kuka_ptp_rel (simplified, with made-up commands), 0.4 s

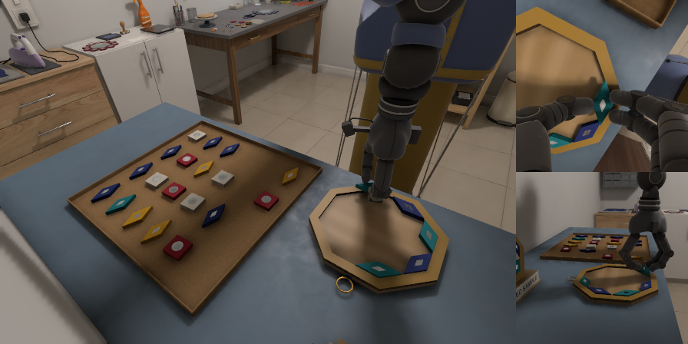R joints 107 21 -118 120 -64 3 -6, 611 -24 40, 0 0 -100, -98 -20 0, 20, tips 0 -22 159, 15 19 160, -15 21 161. Torso joints 639. Camera 1104 -26 461, -67 -38 -64, -46 89 -5

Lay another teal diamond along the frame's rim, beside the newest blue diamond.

PTP_REL {A1 -0.27, A2 -0.42, A3 -0.14, A4 -0.43, A5 -0.06, A6 0.09, A7 -0.53}
GRIP(5.4)
SET_thumb({thumb_x 0.0, thumb_y -1.5, thumb_z 0.9})
SET_index({index_x 0.0, index_y 1.9, index_z 0.6})
